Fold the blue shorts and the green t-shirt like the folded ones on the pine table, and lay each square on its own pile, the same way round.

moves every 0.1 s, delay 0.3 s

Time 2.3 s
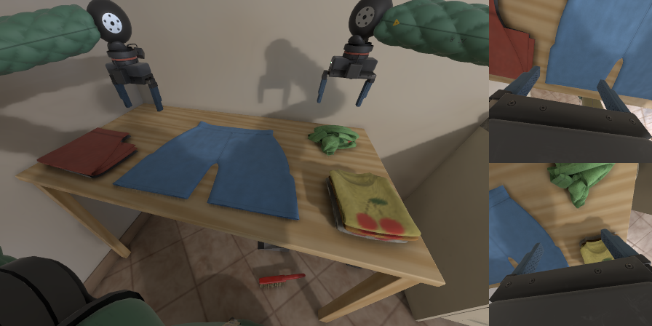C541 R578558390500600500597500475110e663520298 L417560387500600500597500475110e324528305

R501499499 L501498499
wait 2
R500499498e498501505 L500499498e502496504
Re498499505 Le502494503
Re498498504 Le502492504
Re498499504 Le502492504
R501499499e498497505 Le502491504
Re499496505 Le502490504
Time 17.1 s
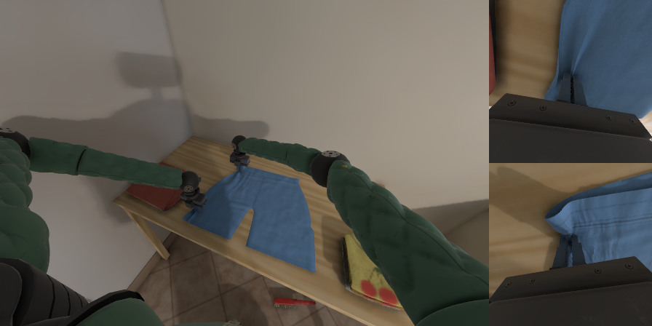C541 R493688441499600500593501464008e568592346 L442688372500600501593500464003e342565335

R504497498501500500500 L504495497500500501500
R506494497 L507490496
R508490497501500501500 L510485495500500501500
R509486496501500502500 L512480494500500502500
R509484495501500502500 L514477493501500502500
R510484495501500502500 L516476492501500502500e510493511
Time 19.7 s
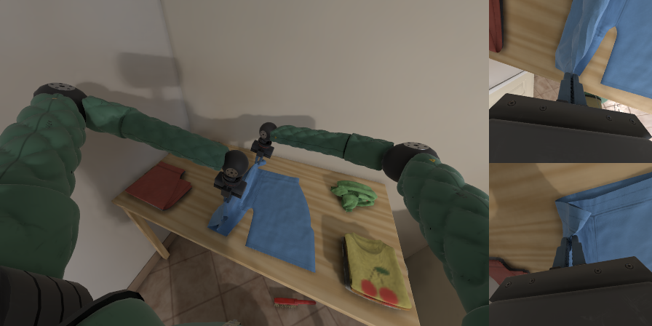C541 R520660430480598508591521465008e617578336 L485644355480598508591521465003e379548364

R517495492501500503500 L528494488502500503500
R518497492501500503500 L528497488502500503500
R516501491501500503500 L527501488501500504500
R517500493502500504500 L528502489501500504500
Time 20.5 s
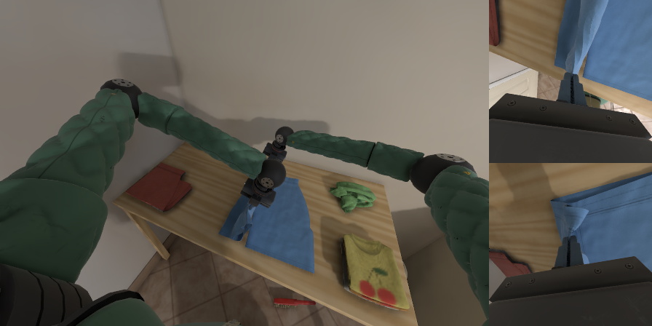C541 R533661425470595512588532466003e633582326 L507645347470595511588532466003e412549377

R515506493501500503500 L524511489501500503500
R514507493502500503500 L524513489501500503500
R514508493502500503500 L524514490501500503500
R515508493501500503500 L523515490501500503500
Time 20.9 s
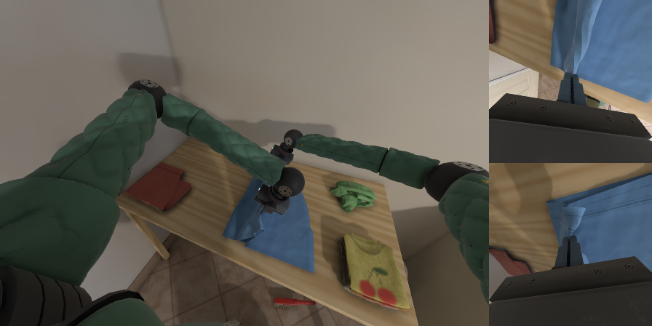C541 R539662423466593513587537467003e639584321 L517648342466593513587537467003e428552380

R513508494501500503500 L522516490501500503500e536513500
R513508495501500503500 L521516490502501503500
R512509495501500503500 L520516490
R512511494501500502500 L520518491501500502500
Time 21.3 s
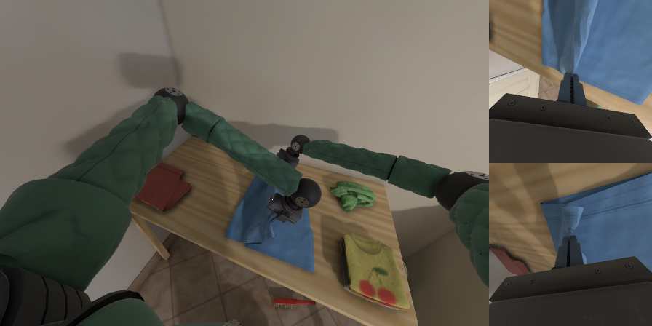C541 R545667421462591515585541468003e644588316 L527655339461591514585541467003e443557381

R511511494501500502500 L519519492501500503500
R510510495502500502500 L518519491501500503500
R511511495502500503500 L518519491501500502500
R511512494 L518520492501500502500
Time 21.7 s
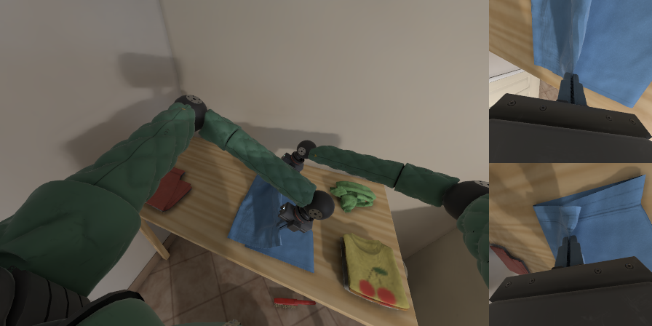C541 R551672419458589516583545468003e647592311 L537664335457589516583546467003e457564380

R510511495501500502500 L517520492501500502500
R509511496501500502500 L516520493501500501500e527516492
R510513495501500502500e500512495 L516522492501500501500
R509512496501501502500e499511496 L515521493501500502500
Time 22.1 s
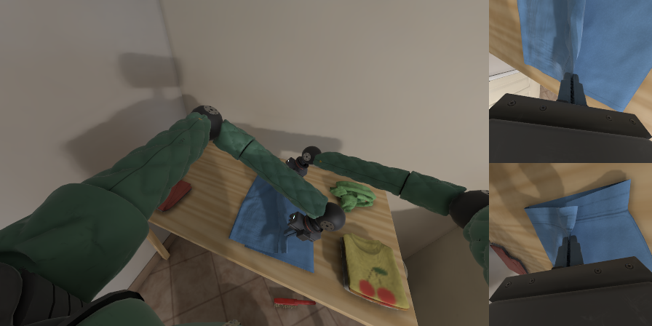C541 R555677417455587518582548469003e650595307 L543671332454587517581549468003e468571377

R508511496501501502500e498511497 L514520493501500502500
R506510496501500502500 L512517494
R505508497 L509514495501500501500
R503505498 L505510497
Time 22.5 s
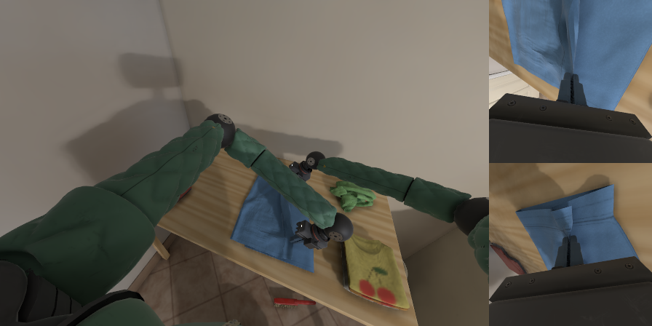C541 R559682416452586519580551469003e652598304 L550680330451585518580552469003e478577374

R501502498500500500500 L503506497
L501503498
R500499499
hold
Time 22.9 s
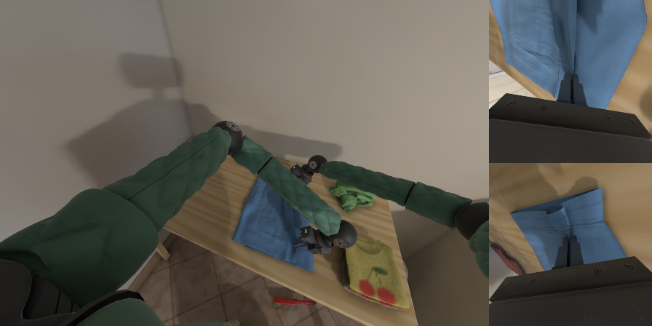C541 R561685415451585519580553470003e652600302 L553685329450585519579553470003e482581372

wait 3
R498498499
R497497499 L498499500
hold
hold
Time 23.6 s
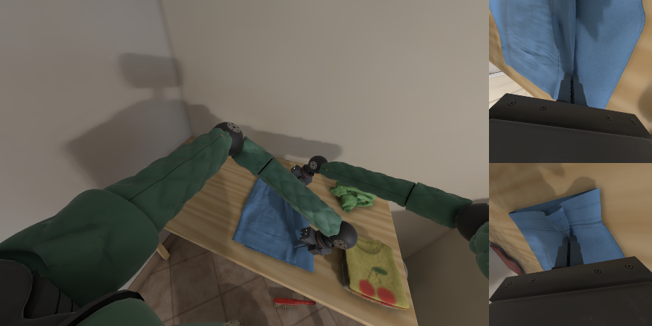C541 R561686415451585519579553470003e653600302 L553686329450585519579553469003e482581372

L499498499
hold
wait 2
R498498499500500500506 L499499499500500500506
hold
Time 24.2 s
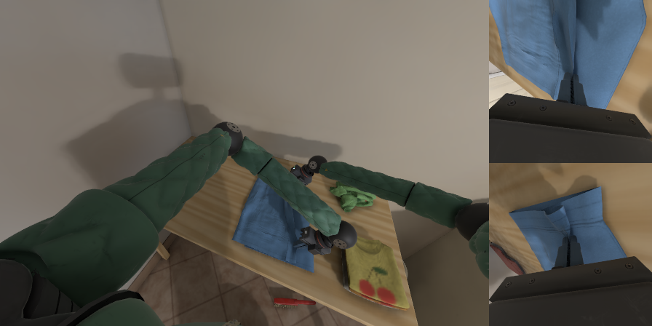C541 R560685415451585519579553470003e653600302 L553686329450585519579553469003e482581372

R499498499 L499498499
L499498499
hold
hold
hold
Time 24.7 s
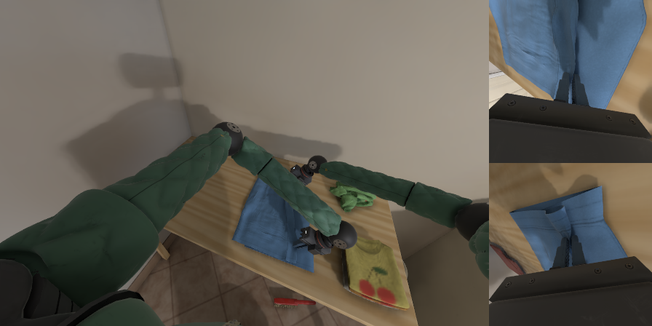C541 R560685415451585519579553470007e653600302 L553686329450585519579553469008e482581372

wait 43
R499498499500500500507 L499498499500500500506
R499497499 L500498499
R500497499500500500515 L500497499500500500509
R500496499 L500497499
R501496498500500499505 L501496498500500499505
R502494498499500497500 L502494498499500497500
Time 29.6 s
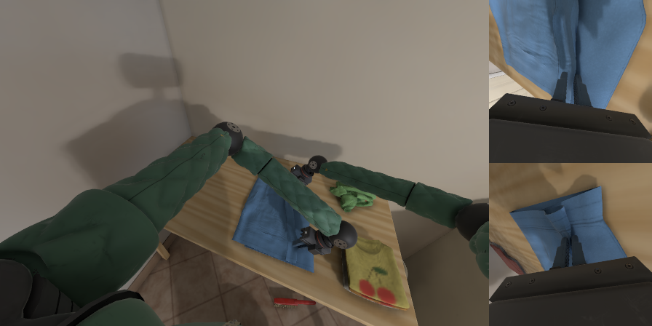C541 R560685415451585519579553470019e653600302 L553686329450585519579553469022e482581372

R503492498498500494505 L503492497498500494505
R503488498498500493500 L503490497497500493500
R503487497498500493504 L504488497497500493504
R504487497497500492500 L503488498497500493500
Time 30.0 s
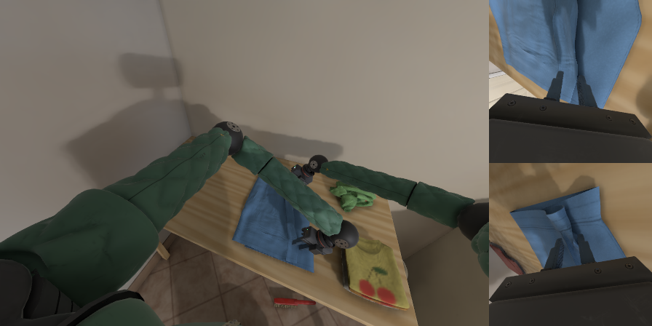C541 R562684414453586518581550469032e653598303 L554684328452586518580551469033e480580373

R502487497496500491500 L502488498497500491500
R500487498496500489500 L501488498496500489500
R498488499495500487504 L498488500495500488504e470499507
R496487501495500487500 L496488500495500487500e465497508
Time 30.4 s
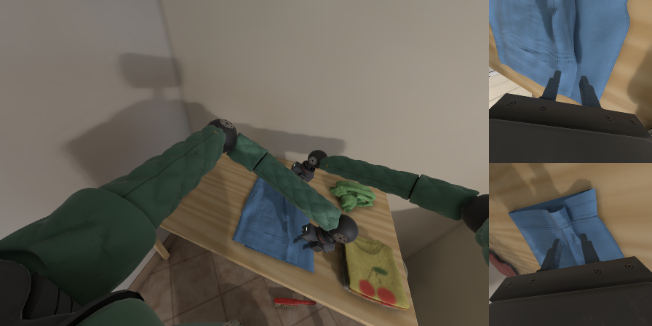C541 R564679414463592515586540468036e653591306 L556680327462591514585541467037e474579375

R494488501495500487500 L494487501495500486500
R493487502495500487500 L493488502495500487500
R492487502495500487503 L493488503495500488503
R492489502496500489500 L493490502496500490500
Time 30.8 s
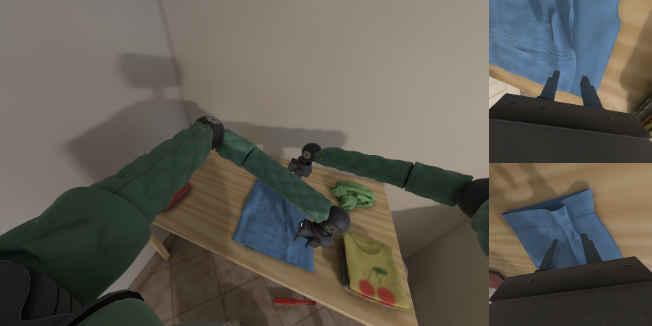C541 R563675414479597509591523465040e648583313 L556675327479597508591523465041e461577378

R493491501497500492500 L494491501497500492500
R495493501497500494500 L495493501498500494500
R497494500498500496500 L496495500499500496500
hold
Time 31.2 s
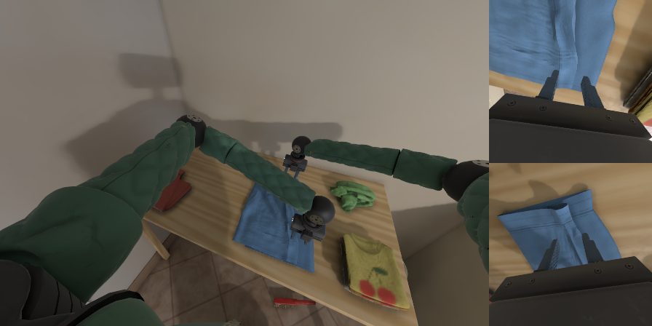C541 R561670414496600503593505464043e641578321 L554671329495600502593505464044e447578379

R499498499
hold
hold
R498501498500498500500 L496501500
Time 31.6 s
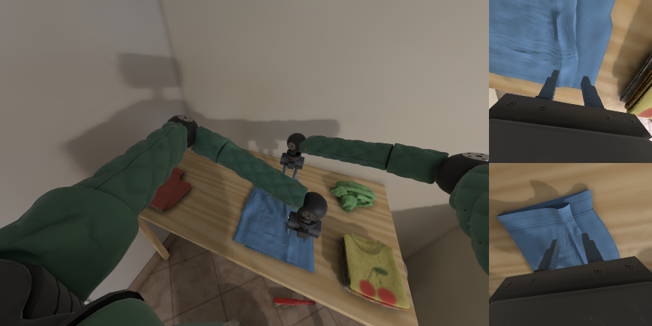C541 R560669415500600500593500464043e639576323 L553670329500600500593500464044e444578379

R497504497500496499497 L492504500499499500497
R496509496500493499500 L487510500
R495513497500491500500 L485514500500498500500
R495516497500490500497 L488516500501498500500e491510498
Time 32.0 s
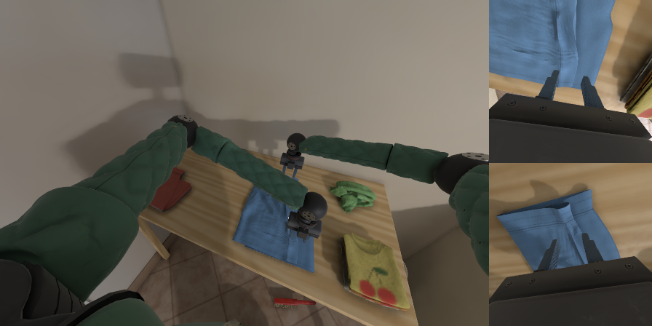C541 R559670415500600500594500466043e639577323 L552670329499600500593501464044e442579379

R496517498500490500500 L492517500500498500500e494510498
R498518498500493500500 L495519500e496513497
R500519498 L497519499e498513497
R500516499 L499515499501500500497e501510498
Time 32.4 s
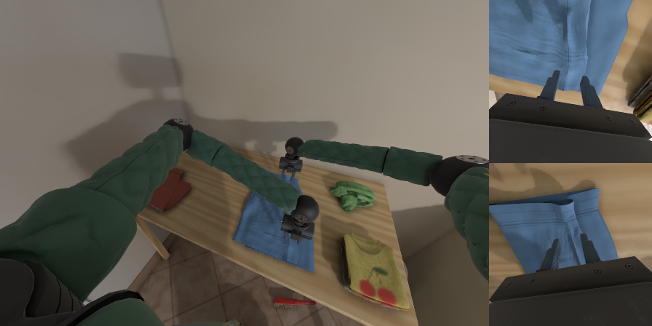C541 R558676414501600500598500478038e637580323 L547676329499600500594500466041e439583378

R499510499501500500500 L500510499e502509498
R499504499 L500505499e499506499
L499501499e500503499
Le499500500
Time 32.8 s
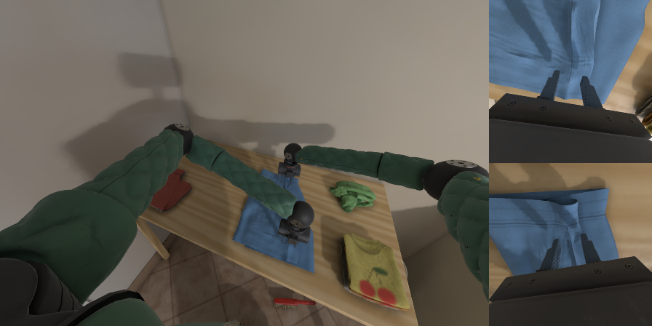C541 R558683414500600500598500482038e636584323 L546684330499600500594501467038e439587377

hold
hold
hold
R499500499 L500501499
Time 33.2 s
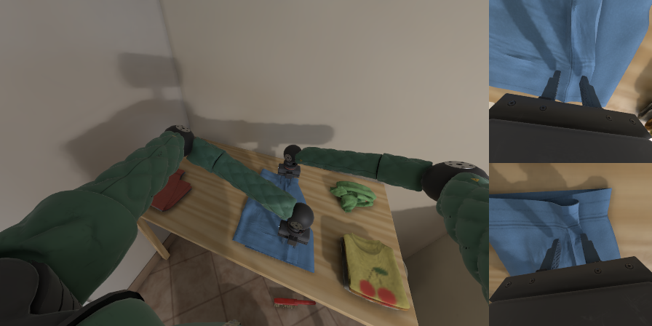C541 R558684413500600501598500483038e636584323 L546685330499600500594501467038e439587377

R499504499 L499504499
R500505499 L499505499
R500504499 L499503499
R499501500 L500501499
R499501499 L499501499
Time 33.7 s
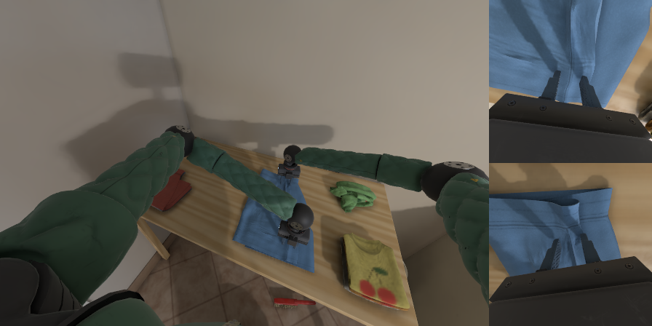C541 R558686413500600501598500483038e635585323 L546686330499600500594501467038e439588377

R499501499 L499501499
R499501499 L499501499
R499501499500500500492 L499501499500500499494
R499501499 L499501499
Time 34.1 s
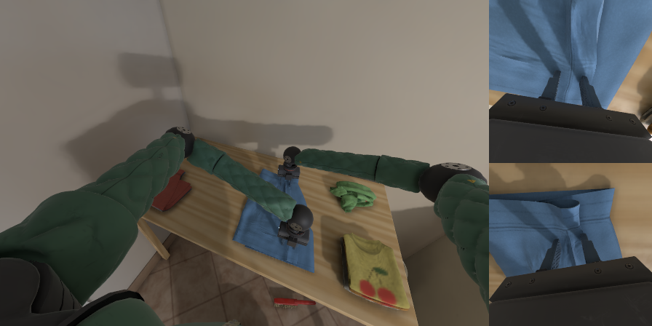C541 R558687414500600501598500482038e635586323 L546687329499600500594501467038e439589376

R499501499 L499500499500500500494
R499501499500500500503
R499501499500500500496 L500501500500500500494
hold
